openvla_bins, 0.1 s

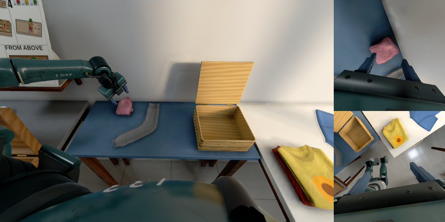R 417 -70 93, 0 70 72, 92 28 -27, 110. L -229 -72 663, 3 38 92, 62 -73 28, 70. Base. Head 23 46. Camera 531, 0 -70 -72

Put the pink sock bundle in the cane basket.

128 128 128 128 128 128 255 128 129 127 126 133 143 179 128 128 128 128 128
